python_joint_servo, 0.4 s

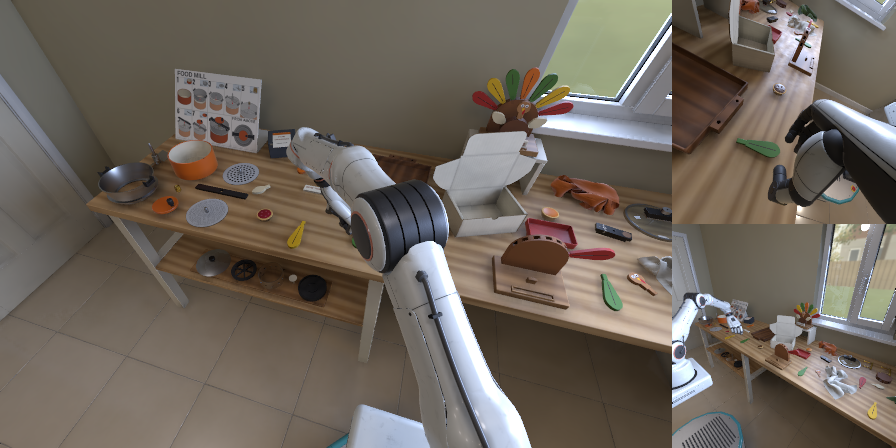R joints -37 50 63 -55 98 114, 660 325 923, 18 15 -97, -11 -98 -17, 30, tips 23 31 156, 23 102 158, 9 62 105, -14 58 93, -30 55 84. Torso joints 532. Base. Camera 19 181 1599, 66 19 -72, 28 -96 0
arm.servo_j([-0.654, 0.866, 1.107, -0.964, 1.716, 1.998])
arm.gripper.move(0.030)
arm.move_thumb(0.023, 0.031, 0.156)
arm.move_index(0.023, 0.102, 0.158)
arm.move_middle(0.009, 0.062, 0.105)
arm.move_ring(-0.014, 0.058, 0.093)
arm.move_little(-0.030, 0.055, 0.084)
torso.move(0.532)
base.move(0.000, 0.000, 0.000)

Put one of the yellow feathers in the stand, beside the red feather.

arm.servo_j([-0.853, 1.096, 0.826, -1.204, 1.948, 2.060])
arm.gripper.move(0.029)
arm.move_middle(0.009, 0.062, 0.106)
arm.move_ring(-0.014, 0.057, 0.093)
arm.move_little(-0.030, 0.055, 0.085)
